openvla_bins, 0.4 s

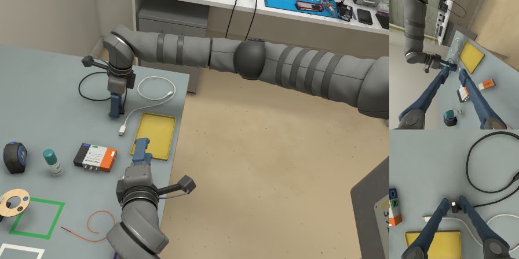R -256 -67 910, -28 61 74, 1 -77 64, 27. L -121 51 666, -12 -50 86, 7 86 51, 27. Camera 1500, 11 -63 -77

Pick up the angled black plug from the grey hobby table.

128 128 128 128 128 128 19 128 128 128 128 128 128 56
